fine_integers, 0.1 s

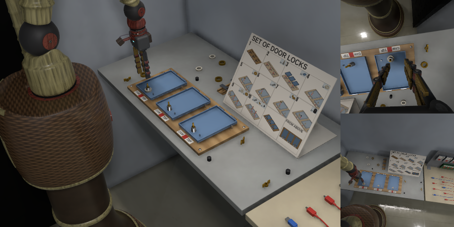R 397 203 926, 1 0 -100, -14 99 0, 45. Base. Camera 86 -1444 1959, 19 77 -61, 95 -31 -10
39655,20261,92580,-2257,31260,30,4515,0,0,0

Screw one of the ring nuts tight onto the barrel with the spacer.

40453,25998,93111,-8244,30266,-21,4514,-1,-3,-2
